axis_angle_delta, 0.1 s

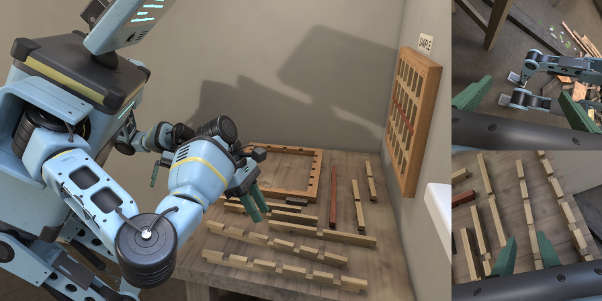R 518 -231 863, 45 -22 -86, -44 -90 -1, 34. L 247 146 729, -21 -67 -71, -91 -12 39, 110. Camera 436 -908 1300, 1 92 -38, 100 -2 -2

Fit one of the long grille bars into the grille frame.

right position: 0.0 -0.2 -0.7; rotation: 0.00 0.00 -1.00 0.5
left position: 0.0 0.0 0.0
